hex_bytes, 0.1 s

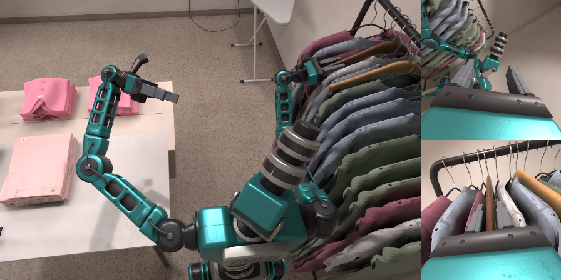R 487 652 801, 96 -25 10, 10 -2 -99, 28. L -114 593 570, 89 -7 -46, -35 -75 -56, 72. Camera 1253, 2 82 57, 100 -2 0

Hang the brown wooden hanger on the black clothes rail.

7F77FF7C28037D97F6B498008008008008008003AB
